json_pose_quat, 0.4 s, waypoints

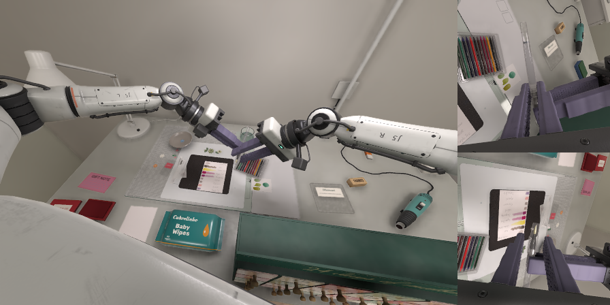R 482 120 200, -3 72 -69, -16 68 71, 30. L 511 131 206, 14 -75 -64, -12 -66 74, 11. Base. Head 21 49. Camera 143 28 613, 62 24 -75, 36 -93 0
{"right": {"position": [0.482, 0.120, 0.200], "rotation": [0.019, -0.081, 0.917, 0.390], "gripper": 0.030}, "left": {"position": [0.511, 0.131, 0.206], "rotation": [0.414, 0.905, -0.026, 0.091], "gripper": 0.011}, "base": [0.000, 0.000, 0.000], "head": [0.365, 0.850]}

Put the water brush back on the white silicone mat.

{"right": {"position": [0.482, 0.109, 0.210], "rotation": [0.017, -0.082, 0.917, 0.390]}, "left": {"rotation": [0.414, 0.905, -0.022, 0.097], "gripper": 0.009}, "head": [0.364, 0.850]}
